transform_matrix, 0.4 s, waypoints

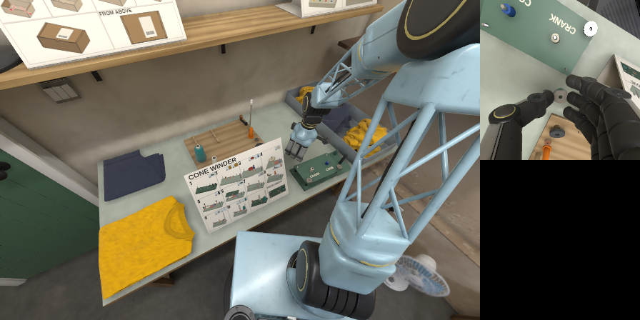R 579 -21 922, 1 -1 -100, -82 57 -1, 19, tips 0 -21 175, 30 17 177, 0 21 178, -30 17 177. Base. Camera 13 210 1596, 59 5 -81, 9 -100 0
matrix: -0.572 -0.820 0.010 0.579 -0.820 0.572 -0.010 -0.021 0.002 -0.014 -1.000 0.922; gripper: 0.019; thumb: 0.000 -0.021 0.175; index: 0.030 0.017 0.177; middle: 0.000 0.021 0.178; ring: -0.030 0.017 0.177
base: 0.000 0.000 0.000

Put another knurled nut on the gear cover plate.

matrix: -0.375 -0.927 0.013 0.556 -0.927 0.375 -0.007 -0.038 0.001 -0.015 -1.000 0.899; gripper: 0.005; thumb: 0.000 -0.018 0.174; index: 0.030 0.018 0.177; middle: 0.000 0.016 0.177
base: 0.000 0.000 -0.001
